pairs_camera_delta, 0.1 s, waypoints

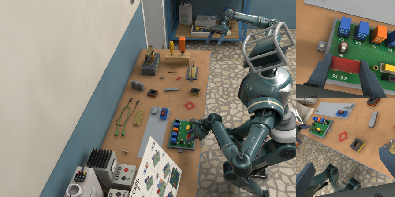R 429 -372 1913, -48 88 3, -43 -27 86, 110. L 234 219 1647, -54 52 66, 21 -67 71, 45. Base. Camera 1357, -11 -73 -67

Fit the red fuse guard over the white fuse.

R: position x=+0 y=+0 z=+0 | L: position x=+3 y=+11 z=+9 rotation rx=-0.1 ry=+0.4 rz=+0.2 grip=-10 | base forward=+0 left=+0 turn_left=+0.0
